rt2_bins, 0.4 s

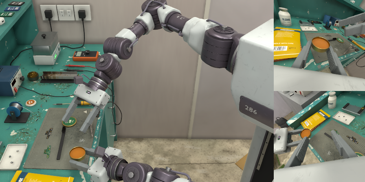R 450 -488 115, 82 15 -56, 18 -98 0, 72. L 494 -416 57, 28 -94 -20, -96 -29 0, 48. Camera 791 173 780, -55 -58 -60, -72 69 -1

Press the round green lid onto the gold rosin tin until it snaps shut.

0 96 63 111 128 130 100 79 128 128 128 128 128 128 160
